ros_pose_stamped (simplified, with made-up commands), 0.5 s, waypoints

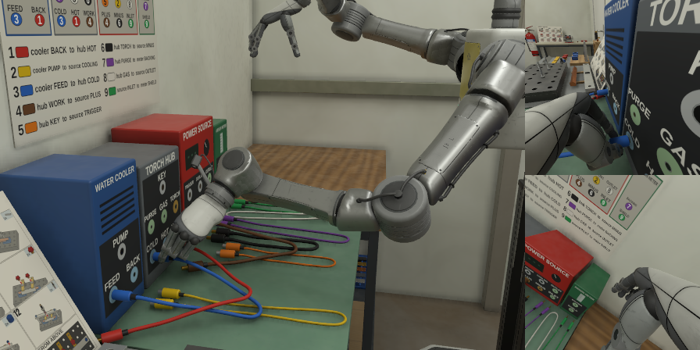R 633 -32 453, 0 0 -100, 100 0 0, 104, tips 9 -10 133, 25 112 135, 7 113 135, -11 113 131. L 747 507 68, 57 -2 -82, 0 -100 3, 3, tips 16 -38 134, 17 -64 136, 7 -49 68, -11 -47 60. Base. Camera 340 1410 507, 21 -94 -27, -98 -22 0
right_pose: {position: {x: 0.6328, y: -0.0320, z: 0.4530}, orientation: {x: 0.707, y: 0.707, z: -0.001, w: 0.000}}
right_gripper: {position: 0.1037}
right_thumb: {thumb_x: 0.0088, thumb_y: -0.0100, thumb_z: 0.1331}
right_index: {index_x: 0.0249, index_y: 0.1122, index_z: 0.1349}
right_middle: {middle_x: 0.0065, middle_y: 0.1127, middle_z: 0.1353}
right_ring: {ring_x: -0.0114, ring_y: 0.1131, ring_z: 0.1314}
left_pose: {position: {x: 0.7474, y: 0.5072, z: 0.0683}, orientation: {x: 0.954, y: 0.004, z: 0.299, w: 0.014}}
left_gripper: {position: 0.0026}
left_thumb: {thumb_x: 0.0165, thumb_y: -0.0377, thumb_z: 0.1337}
left_index: {index_x: 0.0169, index_y: -0.0637, index_z: 0.1357}
left_middle: {middle_x: 0.0073, middle_y: -0.0493, middle_z: 0.0677}
left_ring: {ring_x: -0.0108, ring_y: -0.0470, ring_z: 0.0603}
base: {forward: 0.0000, left: 0.0000, turn_left: 0.000}

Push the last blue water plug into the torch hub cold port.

right_pose: {position: {x: 0.6355, y: -0.0315, z: 0.4514}, orientation: {x: 0.707, y: 0.707, z: -0.002, w: 0.000}}
left_pose: {position: {x: 0.7517, y: 0.5071, z: 0.0672}, orientation: {x: 0.953, y: 0.004, z: 0.302, w: 0.014}}
left_gripper: {position: 0.0000}
left_thumb: {thumb_x: 0.0214, thumb_y: -0.0765, thumb_z: 0.1137}
left_index: {index_x: 0.0249, index_y: -0.0247, index_z: 0.1126}
left_middle: {middle_x: 0.0073, middle_y: -0.0493, middle_z: 0.0678}
left_ring: {ring_x: -0.0107, ring_y: -0.0470, ring_z: 0.0603}
base: {forward: 0.0002, left: 0.0000, turn_left: 0.000}
